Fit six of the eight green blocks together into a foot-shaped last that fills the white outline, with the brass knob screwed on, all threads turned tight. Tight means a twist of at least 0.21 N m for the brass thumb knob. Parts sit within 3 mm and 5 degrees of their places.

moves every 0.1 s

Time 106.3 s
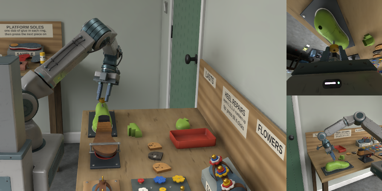C518 R453640681482588456594501465030e453555627

R500502501500500499500
R499505501499500498500
R499507501
R500506500
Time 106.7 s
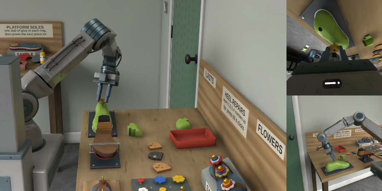C518 R452642682484588456594499465030e452556628

R500505499
R500506500
R500504500
R500502500
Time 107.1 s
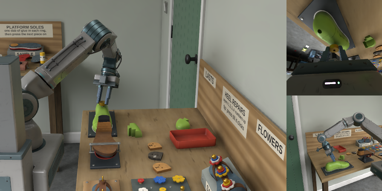C518 R452644681484588456594499465030e453557628

R500502500
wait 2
R500501500500500500512
hold
R500501500504500499500
